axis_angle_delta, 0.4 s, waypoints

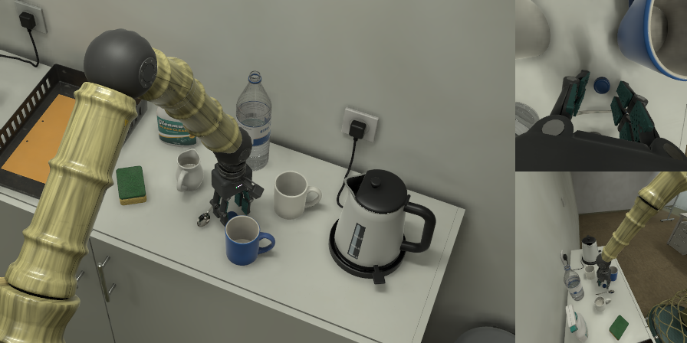R 746 -221 38, 0 0 -100, -91 42 0, 49. Camera -217 -790 1553, 56 29 -77, 49 -87 3

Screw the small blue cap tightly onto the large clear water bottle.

position: -0.2 -0.2 -1.2; rotation: -0.11 -0.43 -0.89 0.1; gripper: 4.3
